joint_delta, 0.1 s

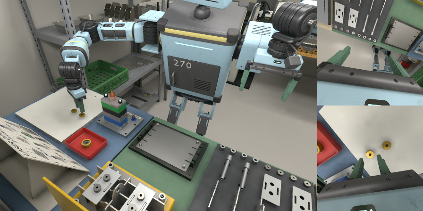R joints 105 75 -99 102 -95 76 -129, 439 -456 57, 1 0 -100, -40 -92 -1, 39. L joints 6 133 33 118 132 -80 43, 371 290 342, 0 0 -100, 0 -100 0, 110. Torso joints 456. Base. Camera 950 191 648, -73 -31 -61, -42 91 3

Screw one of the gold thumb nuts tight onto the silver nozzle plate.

R488495497492497487498500
